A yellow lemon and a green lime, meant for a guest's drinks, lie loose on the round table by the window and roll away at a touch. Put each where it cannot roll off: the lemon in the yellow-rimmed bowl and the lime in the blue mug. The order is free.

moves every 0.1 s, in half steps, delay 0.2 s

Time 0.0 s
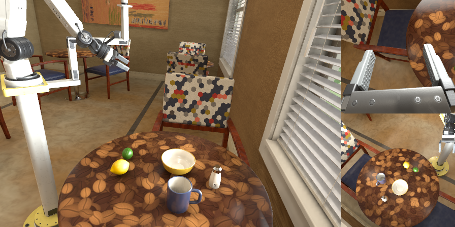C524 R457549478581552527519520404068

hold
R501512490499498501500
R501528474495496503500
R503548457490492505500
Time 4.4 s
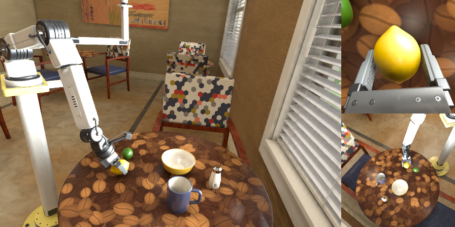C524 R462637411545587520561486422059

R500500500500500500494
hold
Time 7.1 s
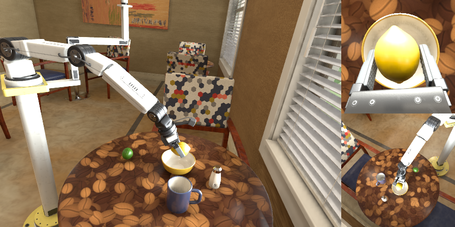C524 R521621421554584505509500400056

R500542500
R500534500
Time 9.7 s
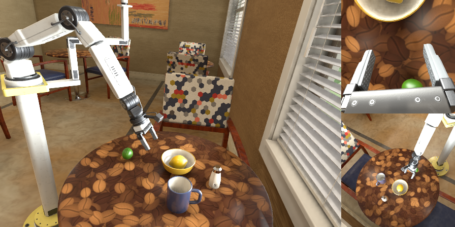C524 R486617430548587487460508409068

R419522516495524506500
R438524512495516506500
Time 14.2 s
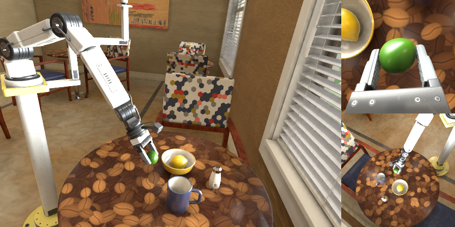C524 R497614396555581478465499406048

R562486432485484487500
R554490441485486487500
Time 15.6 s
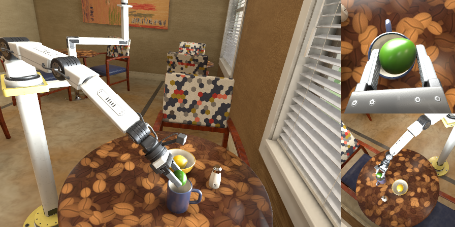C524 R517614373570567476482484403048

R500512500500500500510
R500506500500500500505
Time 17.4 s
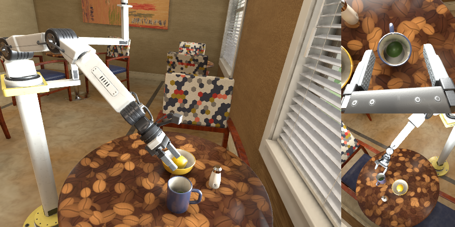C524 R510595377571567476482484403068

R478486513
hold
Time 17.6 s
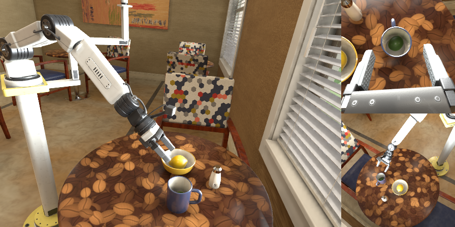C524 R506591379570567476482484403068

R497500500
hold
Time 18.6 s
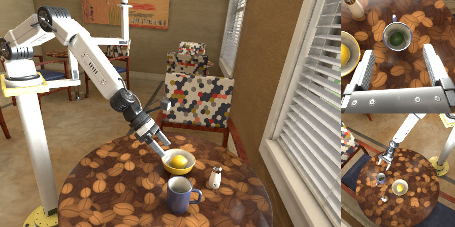C524 R504590380570567476482484403068

done
